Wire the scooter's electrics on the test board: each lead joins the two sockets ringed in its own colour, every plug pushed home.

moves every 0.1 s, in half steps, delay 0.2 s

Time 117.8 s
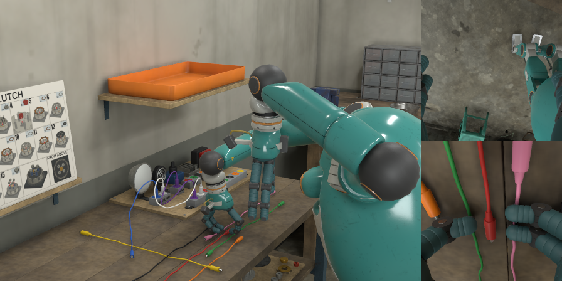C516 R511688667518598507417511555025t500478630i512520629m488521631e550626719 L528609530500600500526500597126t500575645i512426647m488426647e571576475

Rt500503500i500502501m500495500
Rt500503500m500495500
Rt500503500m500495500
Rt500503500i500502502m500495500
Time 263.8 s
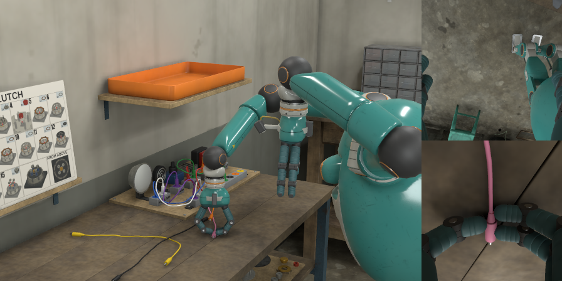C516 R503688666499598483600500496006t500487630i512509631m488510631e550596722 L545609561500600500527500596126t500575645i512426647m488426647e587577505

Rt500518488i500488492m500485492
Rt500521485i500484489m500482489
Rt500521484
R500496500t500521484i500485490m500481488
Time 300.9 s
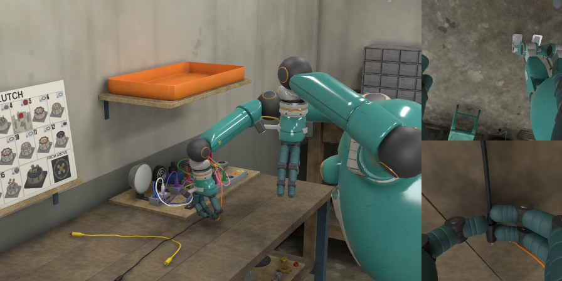C516 R499682684513598511437500578003t500488630i512507630m488510631e548598719 L545609561499600500527500596126t500575645i512426647m488426647e587577505

R569440512
R589446517t500518488i500487492m500484490
R601460523t500519486i500485491m500482489
R605474529t500521484i500484490m500480487
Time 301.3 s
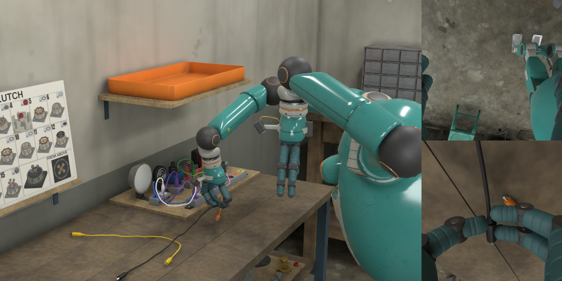C516 R511671687513599511437499577003t500488630i512507630m488510631e555585731 L545609561500600500527500596126t500575645i512426647m488426647e587577505

R606482540e558464569
R604488549e564472569
R599490559e572478570
R593492569e582486572
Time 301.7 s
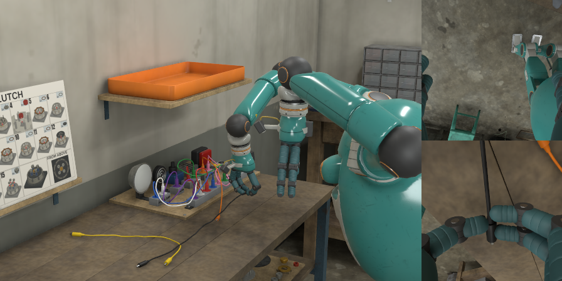C516 R534665694513599511437499577003t500488630i512506630m488510632e567577746 L545609561500600500527500596126t500575645i512426647m488426647e587577505

R584492576498500498500e593488569
R574492586498502500500t500519486i500485491m500482489
R563490595498506502500t500516489i500488493m500485491
R551492603496514506500
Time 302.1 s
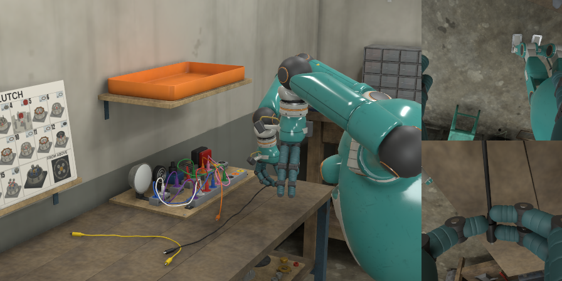C516 R554663710513599510437500577003t500488630i512506630m488510632e589575762 L545609561500600500527500596126t500575645i512426647m488426647e588577505

R534492608489524513500
R516492609485532523500
R495494602482536533500
R477496593482536541500t500518487i500486491m500483489
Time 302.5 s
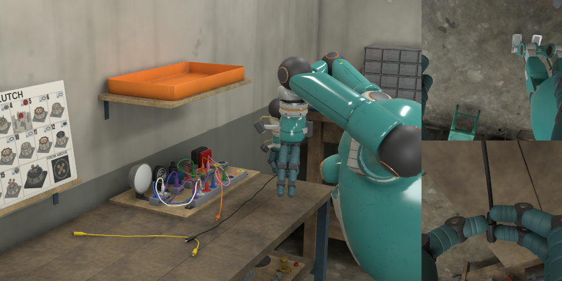C516 R563661733505600503448500585003t500488630i512506630m488510632e621578773 L545609561500600500527500596126t500575645i512426647m488426647e588577505

R464498580484530547500t500520485i500485490m500481488
R456500568485526549500t500522483i500483489m500480487
R453502558487522551500e557516491
R449504551487518555500
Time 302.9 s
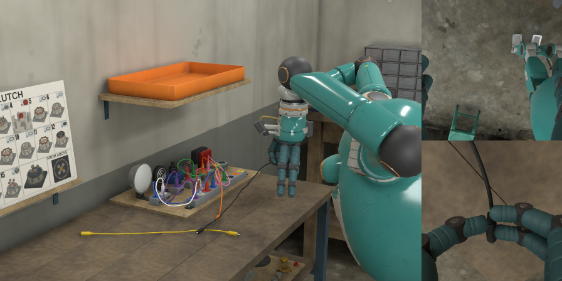C516 R556660753472596491471500596003t500488630i512506630m488510632e643581772 L545609561500600500527500596126t500575645i512426647m488426647e588577505

R446504543489516558500
R456504534493512550500
R471502519496506534500
R484502509497504520500
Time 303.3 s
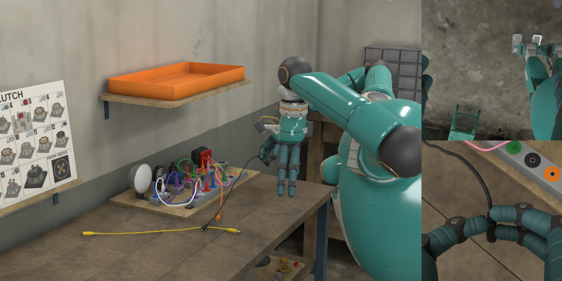C516 R544660764435576489484500599002t500488630i512506630m488510632e648583771 L545609561499600500527500596126t500575645i512426647m488426647e587577505

R490502505497502514500t500518486i500486491m500483489
R490502505499502512500t500517488i500488492m500484490
R490502505499502512500
R490502505497502512500e502512504
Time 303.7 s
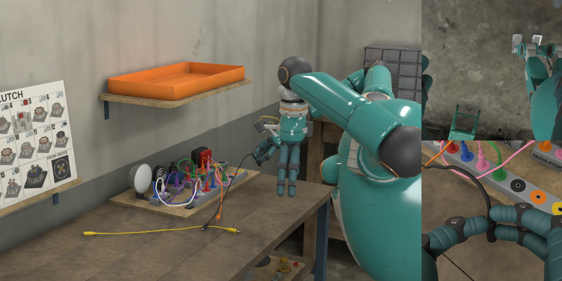C516 R540660766424564490487500599003t500488630i512506630m488510632e647583771 L545609561499600500527500596126t500575645i512426647m488426647e587577505

R490502507499502512500e504518502 Le500498498
R489502513501504512500e498514504
R487498511499504512500e490500503
R480506507495500520500e463488510
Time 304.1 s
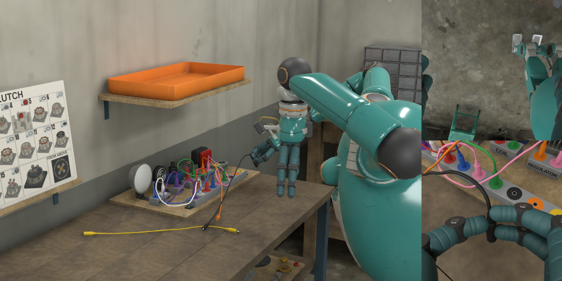C516 R537660768418557491489499599003t500488630i512506630m488510632e647585772 L545609561500600500527500596126t500575645i512426647m488426647e588577506

R461504514496500536500e423482514
R451510521496502542500e391488514 Le496500498
R442512531498504540500i500487492m500483490e383510512
R439510525498502534500t500519485i500485490m500482488e399534509
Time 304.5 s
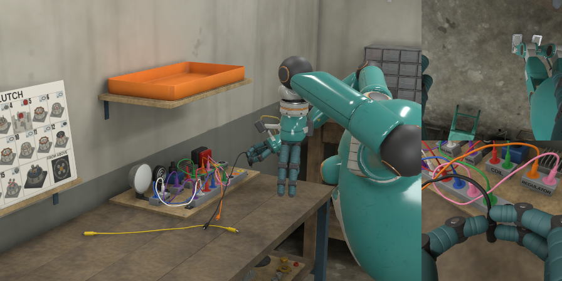C516 R531661771409539491491500600003t500488630i512506630m488510632e631583774 L545609561499600500527500596126t500575645i512426647m488426647e588576505

R445512515499502524500t500518488i500487492m500483490e426538506
R460512508499502514500t500517488m500484490e452530499
R480504503e480516499
R494498502e496502500
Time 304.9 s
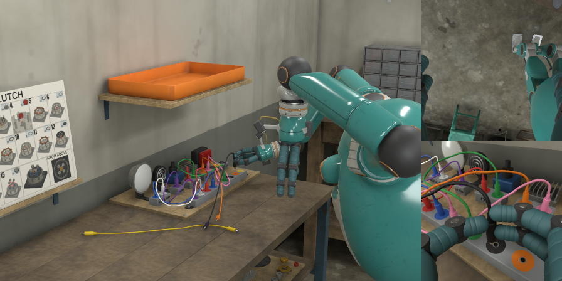C516 R518663775402519492492500600003t500488630i512506630m488510632e614590775 L545609561500600500527500596126t500575645i512426647m488426647e587578505

hold
hold
hold
hold
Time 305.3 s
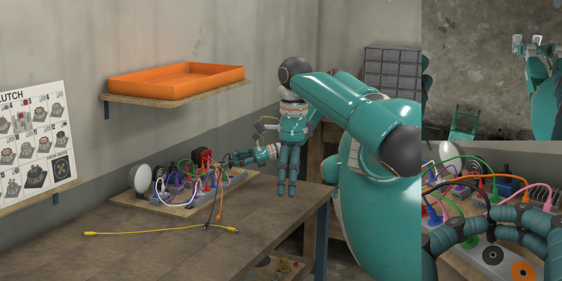C516 R517664776402517493493500600003t500488630i512506630m488510632e613590775 L545609561500600500527500596126t500575645i512426647m488426647e587577505

R500508500500500502500
R500516498502500504500e494520502
R502518498502500504500e496520502
R502518500e496520502
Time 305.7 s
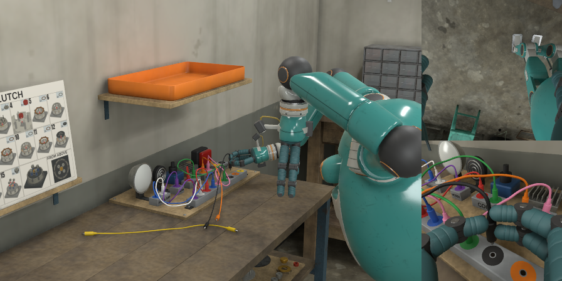C516 R517665776402516493493500600003t500488630i512506630m488510632e613592775 L545609561500600500527500596126t500575645i512426647m488426647e587577505

R500518498500500502500e496518502
R500514500e500516502
R500510500
R498506500
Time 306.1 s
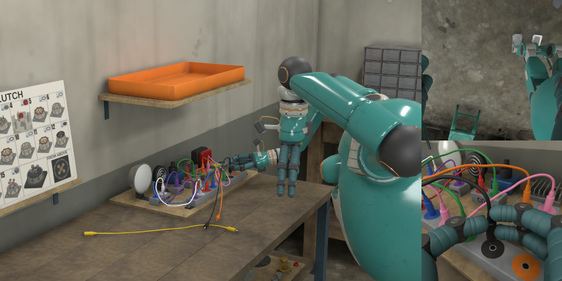C516 R517669775401514493493499600003t500488630i512506630m488510632e612596775 L545609561500600500527500596126t500575645i512426647m488426647e587577505

R498510500
R500510500e506514502
R500510498
R502510500t500518487m500483489
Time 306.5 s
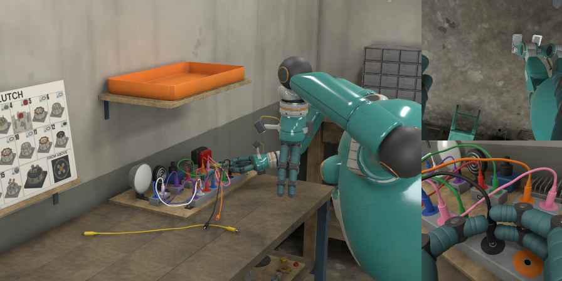C516 R516670775401514493493499600003t500488630i512506631m488510632e612598775 L545609561499600500527500596126t500575645i512426647m488426647e587577505

R502516500t500520485i500485490m500482488
R502522498t500521484i500484489m500480487
R504528498t500522482i500483488m500479486
R504530500
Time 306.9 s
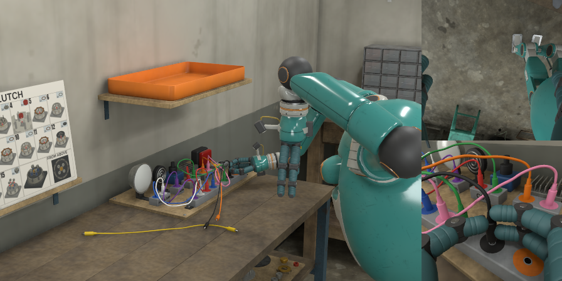C516 R516671775401513493493499600002t500488630i512506631m488510632e611600775 L545609561499600500527500596126t500575645i512426647m488426647e587577505

hold
hold
hold
hold
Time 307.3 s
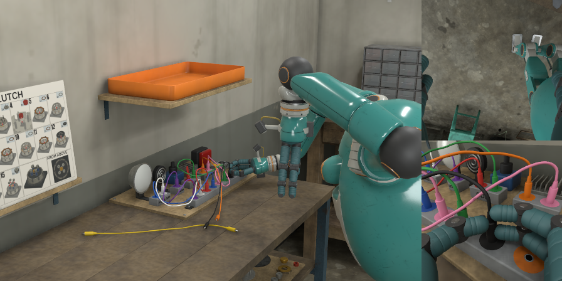C516 R516672776401512493493499600002t500488630i512506631m488510632e611601775 L545609560500600500527500596126t500575645i512426647m488426647e587577505

R504520498
R502512498
R502506498
R502502498
R502500498
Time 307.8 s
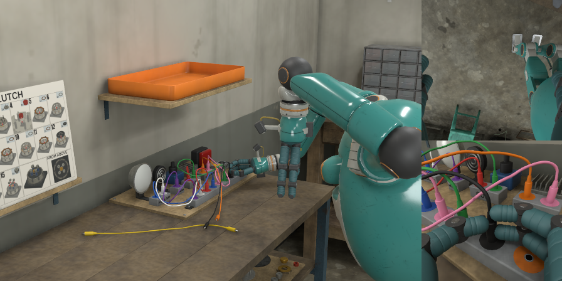C516 R516672776401513493493499600002t500488630i512506630m488510632e611600775 L545609561500600500527500596126t500575645i512426647m488426647e587577505

hold
hold
R500502500t500520485i500485490m500482487
R502504500t500509492i500497495m500493493
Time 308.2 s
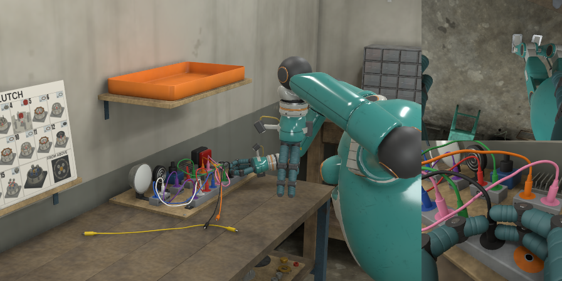C516 R516672775401514493493499600002t500489630i512506630m488510633e612600775 L545609561499600500527500596126t500575645i512426647m488426647e587577505

R504504500t500495499i500510499m500506497
R508502500t500489499i500514500m500511498
R520496501t500487501i500515502m500512500
R528486501t500492501i500508502m500508501
R536480502t500498500i500503500m500503500
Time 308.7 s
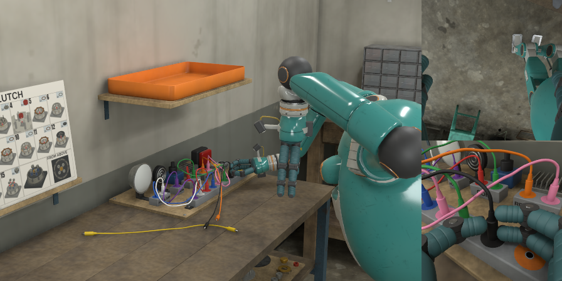C516 R518672776401514493493499600017t500482629i512516630m488517630e613599776 L545609561500600500527500596126t500575645i512426647m488426647e587577505

R538476502
R532478504
R524484503
R514492501
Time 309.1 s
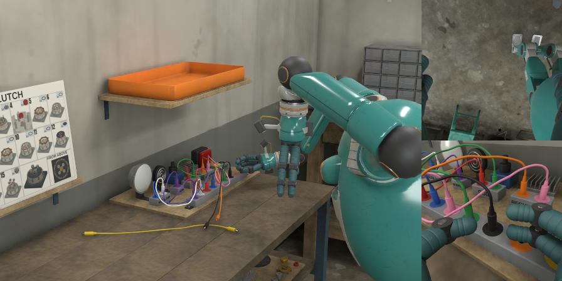C516 R525668776401514493493499600027t500477629i512521630m488522630e621594776 L545609561499600500527500596126t500575645i512426647m488426647e587577505

R504496500
hold
hold
R514492499500512496500
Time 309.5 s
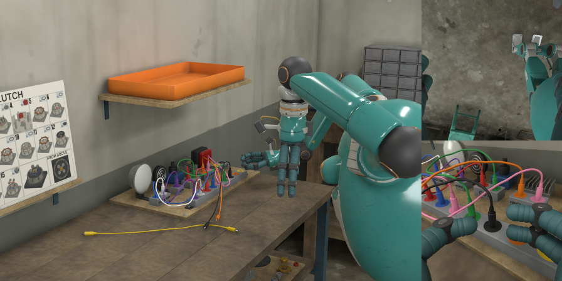C516 R528666776401514493493499600027t500478629i512521630m488522630e623593776 L545609561500600500527500596126t500575645i512426647m488426647e587577505

R526482495500528494500
R530478492500538492500
R525482487499544488500
R517486485497546488500
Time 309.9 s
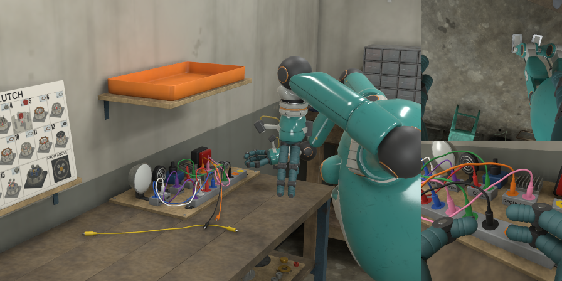C516 R533663776402518511511499599027t500478629i512521630m488522630e630590776 L545609561499600500527500596126t500575645i512426647m488426647e587577505

R511488483495548488500
R505492478495550486500
R501494476493552484500e430506498
R497498474489556483500
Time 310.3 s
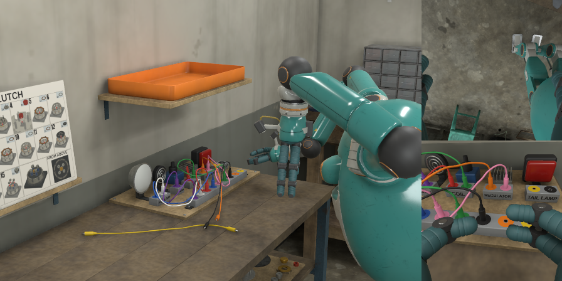C516 R536660773415529544546500589027t500478629i512521630m488522630e627589775 L545609561500600500527500596126t500575645i512426647m488426647e587577505

R493500472487558483500
R492502470483556483500
R488498469481554485500
R484498465475552485500
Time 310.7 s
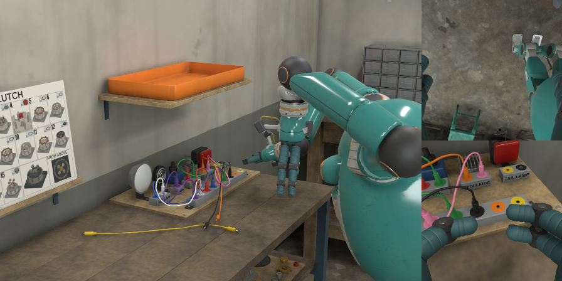C516 R536661767444545569578500563027t500478629i512521630m488522630e606590773 L545609561500600500527500596126t500575645i512426647m488426647e587577505

R480502457469550484500
R477502449461544484500
R471504440455538484500
R468506430449530487500
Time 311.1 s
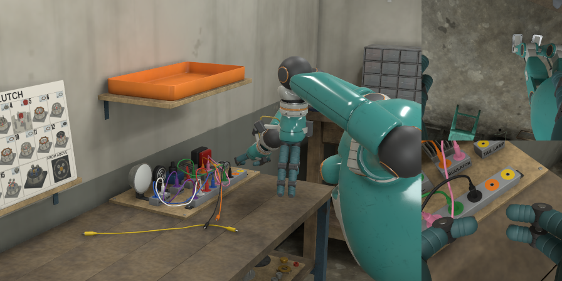C516 R533661757477566571595500532027t500478629i512521630m488522630e590589767 L545609561500600500527500596126t500575645i512426647m488426647e587577505

R464508422442524489500
R460508418442522493500
R457512412442522495500e471508482
R453516405444524497500
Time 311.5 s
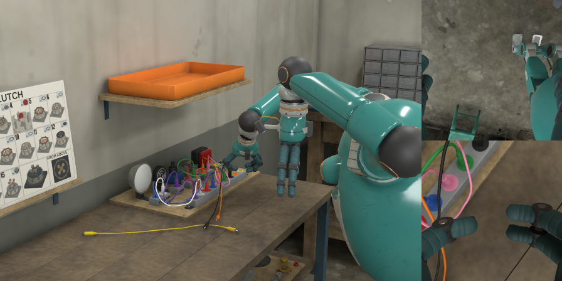C516 R525663739495591541599500512027t500478629i512521630m488522630e582590763 L545609561499600500527500596126t500575645i512426647m488426647e587577505

R449518403446528501500
R453524403452528503500
R455524406460526504500
R460526416470520504500e469528476
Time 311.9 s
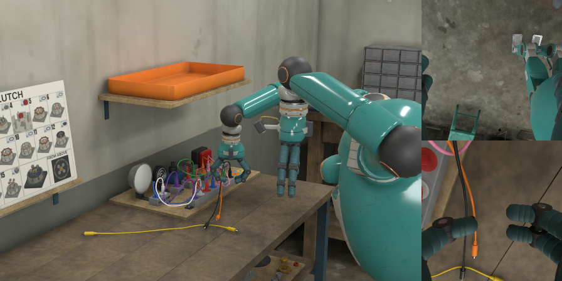C516 R515667717500600501600500492027t500478629i512521630m488522630e575596758 L545609561500600500527500596126t500575645i512426647m488426647e587577505

R468528426478514505500
R477528443488510503500
R484524457494504502500
R491514478
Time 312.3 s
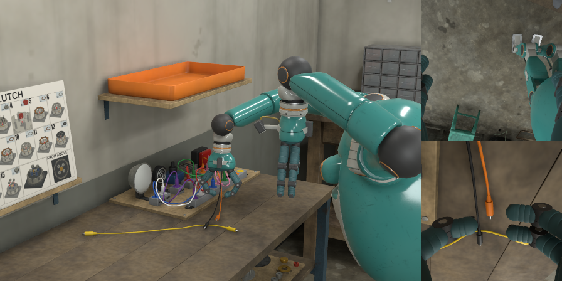C516 R507673700497599484598500479027t500478629i512521630m488522630e568602753 L545609561500600500527500596126t500575645i512426647m488426647e587577505

R496506494498500502500
hold
hold
R504518504504500508500
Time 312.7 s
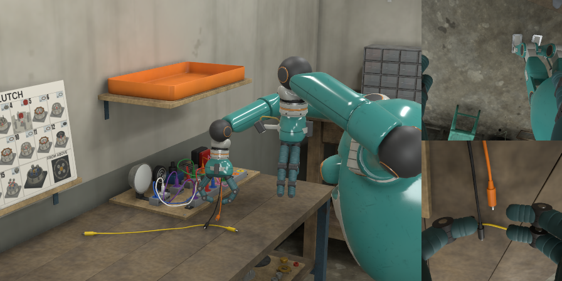C516 R506675697496598483598500479027t500478629i512521630m488522630e567604751 L545609561499600500527500596126t500575645i512426647m488426647e587577505

R506538508505498516500
R507542510503498516500
R506536508501498512500
R504532504502498506500
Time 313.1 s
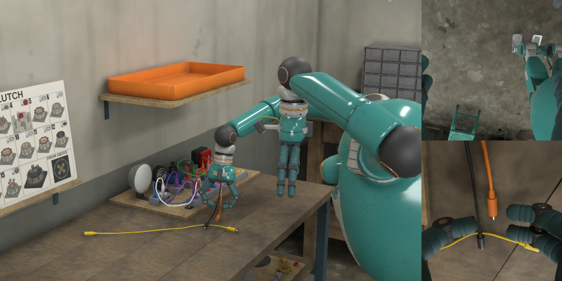C516 R507681698488598485598509480027t500478629i512521630m488522630e570606754 L545609561500600500527500596126t500575645i512426647m488426647e587577505

R502526500
R500520500e496504496
R500516500
hold
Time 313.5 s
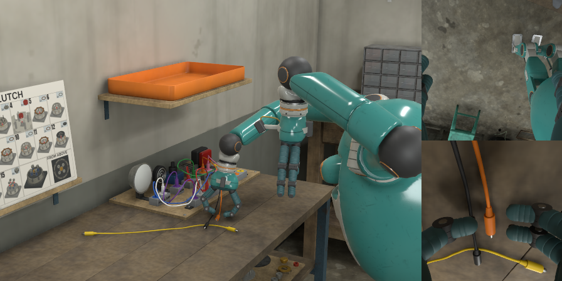C516 R507687699485598486597512481027t500478629i512521630m488522630e570609754 L545609561500600500527500596126t500575645i512426647m488426647e587577505

hold
Ri500500501
hold
Rt500506500i500497501m500496500
Rt500505500i500496501m500495500
Rt500504500i500496501
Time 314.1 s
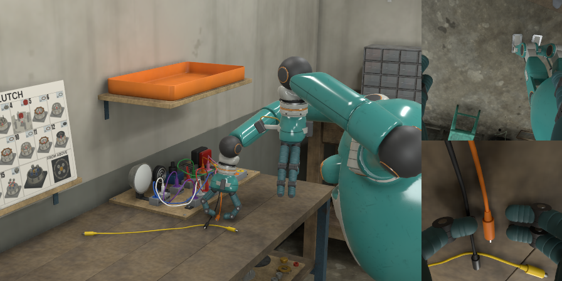C516 R507688699485598486597512481025t500479629i512520630m488521630e570609754 L545609561500600500527500596126t500575645i512426647m488426647e587577505

Rt500503500i500496501m500495500
Ri500496500m500495500
Rt500503500i500496500m500495500
Rt500503500i500496500m500495500
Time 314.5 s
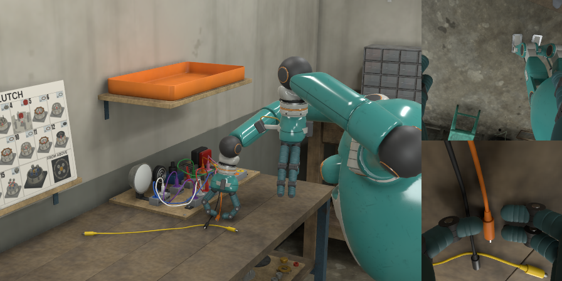C516 R507688699485598486597512481014t500484629i512515630m488515630e570609754 L545609561500600500527500596126t500575645i512426647m488426647e587577505

Rt500503500i500496501m500495500
Rt500498500i500496501m500495500
Ri500496500m500495500
Ri500495500m500501500
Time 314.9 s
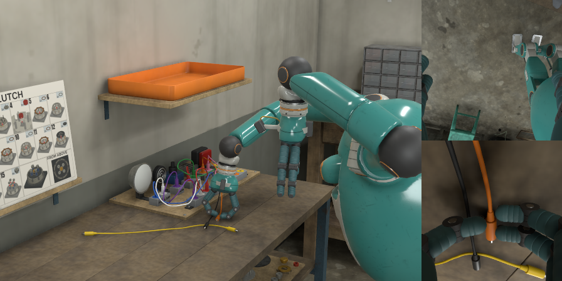C516 R507688699485598486597512481007t500486630i512510630m488510631e570609754 L545609561500600500527500596126t500575645i512426647m488426647e587577505

Ri500495500m500502500
Rt500503499i500501500m500499499
Rt500505498i500500499m500496499
Rm500495499
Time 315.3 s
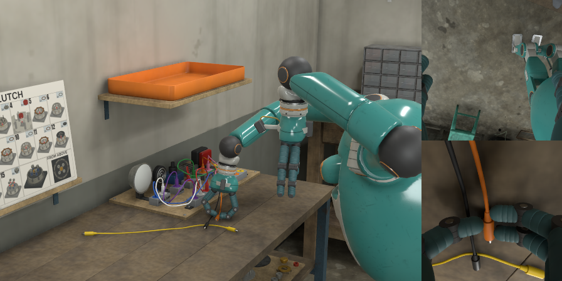C516 R507688699485598486597512481007t500484629i512506630m488509631e570609754 L545609561500600500527500596126t500575645i512426647m488426647e587577505

R500496500t500504499i500498499
R500490500m500495498
R498484500t500505498i500497499m500494497
R500480498t500506497m500493496
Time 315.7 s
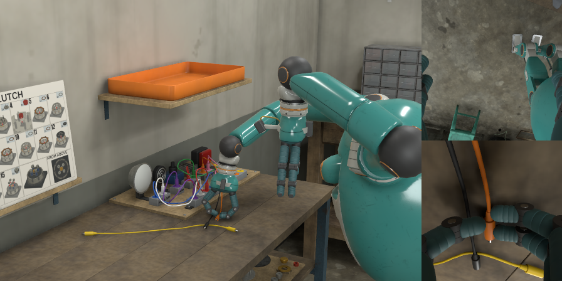C516 R507687699485598486597512481005t500486630i512507630m488508632e570608754 L545609561500600500527500596126t500575645i512426647m488426647e587577505

R512472497
R522466495t500507496i500496498m500492495
R532466494
R538472492
